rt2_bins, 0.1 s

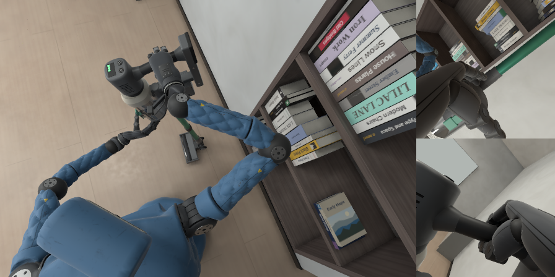R 620 -296 1159, 69 -9 -72, 72 9 69, 2, tips 16 35 120, 24 54 123, 6 53 121, -13 53 119. L 619 -184 775, 74 -65 18, 67 71 -21, 96, tips 17 13 122, 29 -106 123, 6 -107 125, -18 -105 122. Camera 150 -235 1776, 25 -19 -95, -37 -93 8

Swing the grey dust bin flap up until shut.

0 128 128 128 128 128 128 255 128 128 128 128 128 128 128 128 128 128 128 128 128 128 128 128 128 128 0 128 128 128 128 128 128 128 128 128 128 127 128
